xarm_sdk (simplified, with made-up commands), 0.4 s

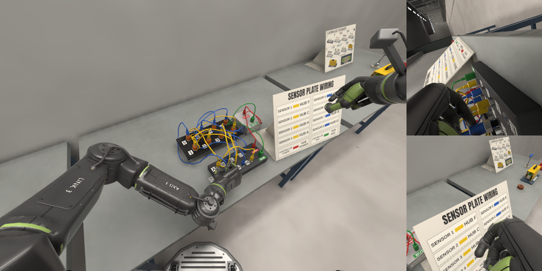R 466 -358 339, 29 36 -88, 77 -64 -1, 13, tips 18 27 106, 18 67 108, 6 43 75, -10 40 66, -21 39 59. L 416 -87 77, 90 13 -41, -14 99 0, 2, tips 18 -34 106, 18 -57 108, 7 -45 63, -10 -43 55, -22 -42 50. Base. Head 0 48. Camera 101 -2 616, 67 0 -75, 0 -100 0
right.set_servo_cartesian([465.6, -358.2, 339.5, -179.5, -27.8, 50.1])
right.set_gripper_position(117)
right.move_thumb(17.8, 27.1, 106.2)
right.move_index(17.5, 67.3, 107.7)
right.move_middle(5.6, 43.3, 74.5)
right.move_ring(-9.6, 39.7, 65.7)
right.move_little(-20.9, 39.1, 59.5)
left.set_servo_cartesian([415.8, -87.0, 76.6, 179.3, 65.7, -172.7])
left.set_gripper_position(20)
left.move_thumb(18.0, -34.0, 106.0)
left.move_index(18.4, -57.3, 107.7)
left.move_middle(6.6, -45.3, 62.6)
left.move_ring(-10.0, -43.4, 55.3)
left.move_little(-22.2, -41.8, 50.3)
base.move(0.0, 0.0, 0.0)
head.move(0.0, 48.1)

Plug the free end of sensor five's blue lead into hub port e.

right.set_servo_cartesian([465.6, -358.5, 339.6, -179.5, -27.7, 50.1])
right.set_gripper_position(118)
right.move_thumb(17.8, 26.9, 106.2)
right.move_index(17.5, 67.3, 107.6)
right.move_middle(5.6, 43.4, 74.6)
right.move_ring(-9.7, 39.7, 65.8)
right.move_little(-21.5, 39.5, 58.7)
left.set_servo_cartesian([415.3, -87.1, 70.1, 179.4, 65.7, -172.8])
left.set_gripper_position(0)
left.move_thumb(18.1, -40.0, 103.1)
left.move_index(19.5, -51.3, 104.7)
left.move_middle(6.6, -44.6, 63.3)
left.move_ring(-10.1, -43.6, 55.1)
left.move_little(-21.7, -41.8, 50.7)
base.move(0.1, 0.2, 0.0)
head.move(-0.1, 48.0)
